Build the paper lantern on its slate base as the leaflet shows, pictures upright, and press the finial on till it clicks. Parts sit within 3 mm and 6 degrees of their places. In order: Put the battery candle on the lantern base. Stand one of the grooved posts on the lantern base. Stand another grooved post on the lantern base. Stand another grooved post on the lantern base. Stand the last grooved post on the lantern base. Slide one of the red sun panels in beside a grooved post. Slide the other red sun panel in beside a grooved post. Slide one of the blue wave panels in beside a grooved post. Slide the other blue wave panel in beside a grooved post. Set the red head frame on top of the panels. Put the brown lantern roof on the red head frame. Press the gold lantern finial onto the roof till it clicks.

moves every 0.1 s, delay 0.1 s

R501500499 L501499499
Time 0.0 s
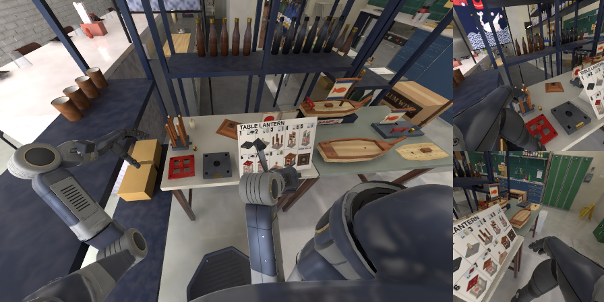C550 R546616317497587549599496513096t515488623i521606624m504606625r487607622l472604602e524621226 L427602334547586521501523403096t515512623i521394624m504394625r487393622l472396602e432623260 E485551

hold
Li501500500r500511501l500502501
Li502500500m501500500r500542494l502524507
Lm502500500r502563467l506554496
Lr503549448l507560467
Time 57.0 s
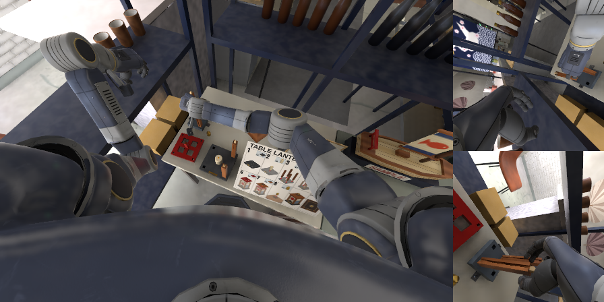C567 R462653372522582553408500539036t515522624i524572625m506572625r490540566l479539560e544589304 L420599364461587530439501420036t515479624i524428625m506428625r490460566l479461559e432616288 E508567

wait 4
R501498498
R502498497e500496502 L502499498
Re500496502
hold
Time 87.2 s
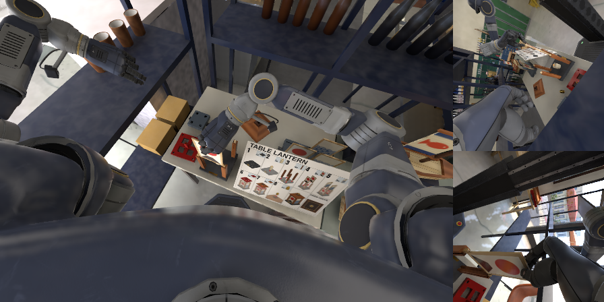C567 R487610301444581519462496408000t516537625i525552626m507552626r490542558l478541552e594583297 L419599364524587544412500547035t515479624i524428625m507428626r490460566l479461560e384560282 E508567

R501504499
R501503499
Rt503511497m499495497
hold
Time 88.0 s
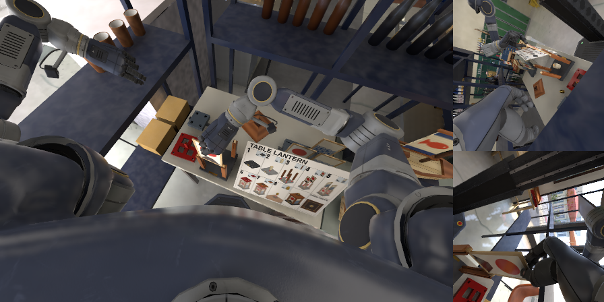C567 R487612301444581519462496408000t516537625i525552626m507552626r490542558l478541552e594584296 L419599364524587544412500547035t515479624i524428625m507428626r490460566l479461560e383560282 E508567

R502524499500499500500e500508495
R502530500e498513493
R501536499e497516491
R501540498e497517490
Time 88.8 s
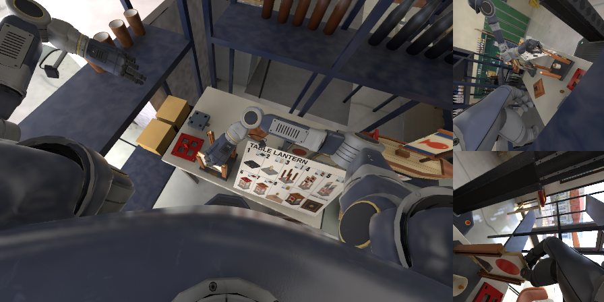C567 R487644301445581518464496407000t516537625i525552626m507552626r490542558l478541552e592598288 L419599364524587544412500547035t515479624i524428625m507428626r490460566l479461560e384560282 E508567

R501524498e497507495
R501516498e497505497
R501509499
R501504499
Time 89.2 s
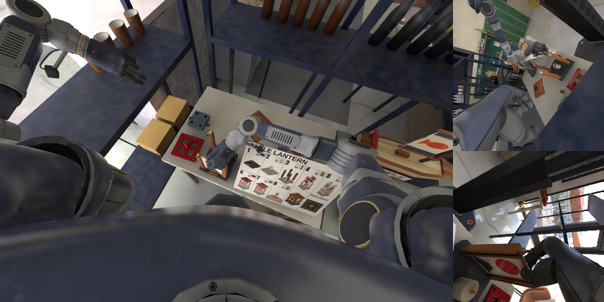C567 R487652301444581519463496407000t516537625i525552626m507552625r490542558l478541552e591600286 L419599364524587544412500547035t515479624i524428625m507428626r490460566l479461560e383560282 E508567

hold
hold
R501500499t501505498i499498499m500498499 Lt500496500i500504500m500506499
R501499499t500501500i500501500m500500501
Rt500499500i500502500m500502500 Lt500496500i500504500
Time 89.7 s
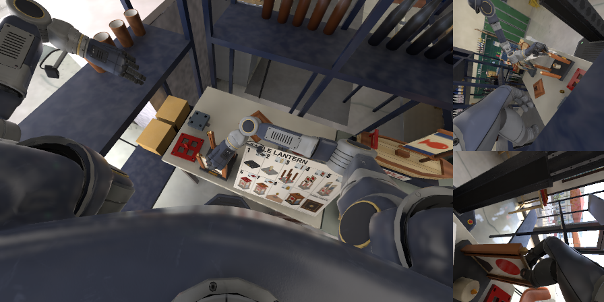C567 R487652301445581519463496407002t516536625i524552626m507552626r490542558l478541552e591600286 L419599364524587544412500547029t515476624i524431625m507432625r490460566l479461560e384560282 E508567

R501499499t500498500i500503500m500503500 Lt500499500i499500500m500501500
R501498499t500496500i500504500m500504499 Lt500496500i499502500m500502500r500500498l500500499
R501496499t500493500i500509500m500508500r500500502l500500502 L503499498500499500500t500501500i500499500m499500500r501500500l501500500
R504489497t500492500i500512500m500511500r500500503 L512501495499496500500t500496500i500502500m500502500r500500499l500500499
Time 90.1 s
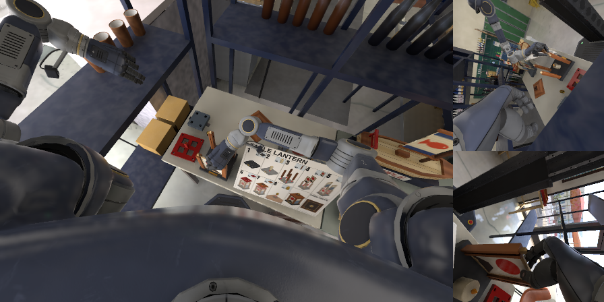C567 R487651301445581519463496407012t516532625i524558626m507558625r490542558l478541553e591600287 L420599364523587544411500546024t515473624i523432625m506434625r490460565l479461559e383560282 E508567

R508480497t499495499r500500504l501497503 L523504491498493500500t500500501m500499500r500500501l500500501
R512472498500502500500i499504500r500498505l501498503 L536507487497490501500t500497500i500501500m500501500r499500500l501500500e496504488
R517468500500504500500l501499503 L547509484496488501500t500501500m500499500r500500501l500500501e496502488
R524466505500507499500r500499503e523484495 L552509482496486501500e497500492
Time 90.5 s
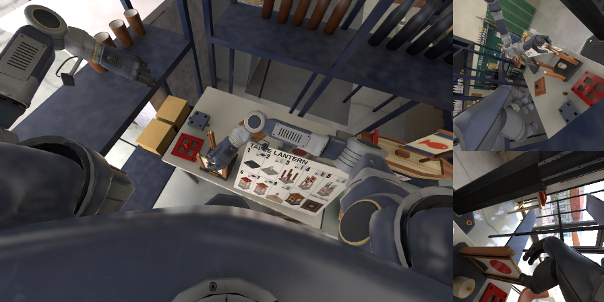C567 R492640301445581520461497408025t515527624i524566626m507566625r490540564l479539557e597596285 L434603360516589543406501533022t515471624i523433625m506434625r490460566l479461559e382561277 E508567

R530465511500511499500r500500502l500500502e527482490 L554510482496485501500e498498496
R534466515500513499500e528483485 L554510483496485500500e500494503
R537469516499513499500e527484482 L554510483496486500500e503489511
R539473517499513498500l500501501 L554511484496486500500e506482520
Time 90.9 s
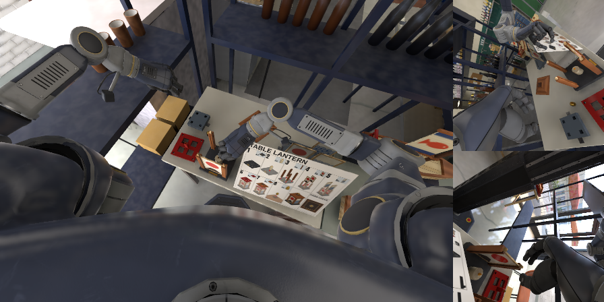C567 R506625308451582529444497417025t515527624i523566626m507566625r490540566l478538559e609588279 L457608353506592539401501511024t515473624i523433625m506434625r490460566l478461560e382558278 E508567

R541477518500513498500 L554511485496486499500e510477528
R543481519500513499500 L553510485496486499500
R544484519499513499500 L553510485496486499500
R544486520499513499500 L553510485496487499500e529484544
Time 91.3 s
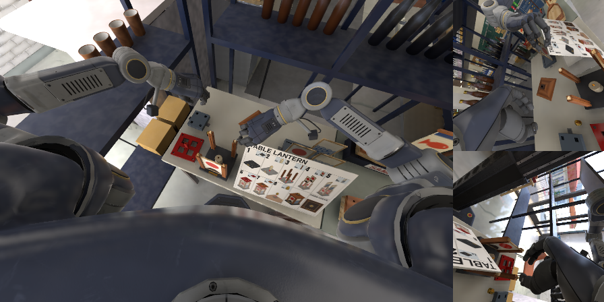C567 R523617316459583537431498428025t515527624i523566626m507566625r490540566l478539559e617584271 L477612347499594534400502492024t515473624i523433625m506434625r490460566l478461560e385550288 E508567

R542486520500512498500 L553509486496488498500e532507543
R542486520500512498500 L553509486497487498500e535526542
R542485520499513499500e504494491 L552510486497486498500e541531540
R543485520499513499500e509487488 L552509486497486498500e547531537
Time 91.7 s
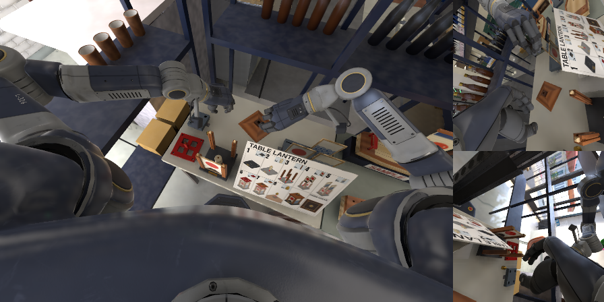C567 R544610327469585544417498445025t515527624i523566626m507566625r490540566l478539559e623580261 L503618340495596527404503470024t515473624i523433625m506434625r490460566l478461560e404554311 E508567

R543485520499513499500e510483489 L552509486496486498500e553530533
R544484520499514498500e507485492 L553509486496486497500e557527528
R543485520499514498500e505488494 L552510486497486497500e560524522
R540486520500514499500e504488496 L552510486497486497500e562521516
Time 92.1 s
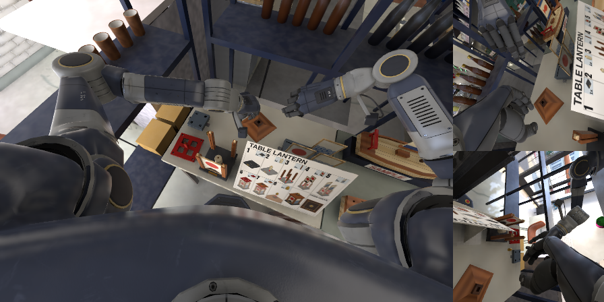C567 R564604336480586547407499463025t515527624i523566626m507566625r490540566l478539559e626573256 L526622335493598519413503451024t515473624i523433625m506434625r490460566l478461560e428566323 E508567

R535487518499513499500 L551510486497486497500e562520509
R526489513499510499500 L551511486497486497500e562518503
R516493508500507499500 L550513487497486496500e560516497
R507496503 L550515488498486496500e558514492
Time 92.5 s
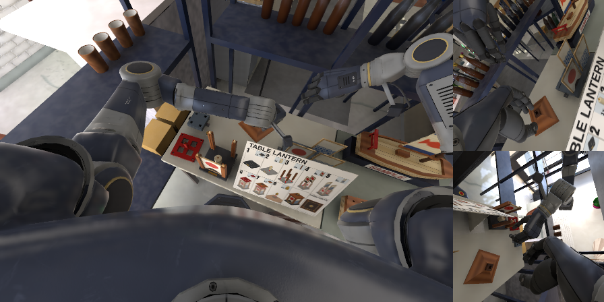C567 R577599343488587549402499478025t515527624i523566626m507566625r490540566l478539559e627569255 L549628329494599512426504433024t515473624i523433625m506434625r490460566l478461560e455574325 E508567

R501498500 L549517488498486496500e557512487
L549518489498486496500e555511482
L549519490498486495500e553510477
L548520490498486495500e552508472
